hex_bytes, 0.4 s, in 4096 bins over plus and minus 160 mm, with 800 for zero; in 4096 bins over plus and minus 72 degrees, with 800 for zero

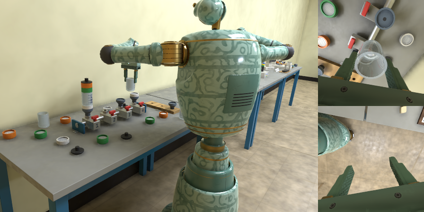R 513 225 1627, 0 100 0, 25 0 97, 73. L -158 320 1501, 0 100 0, -91 0 41, 55. Base. Camera 542, 2 30 95, 100 -5 0

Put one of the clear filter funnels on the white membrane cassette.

80080080080080080055D800800800800800800875807874766
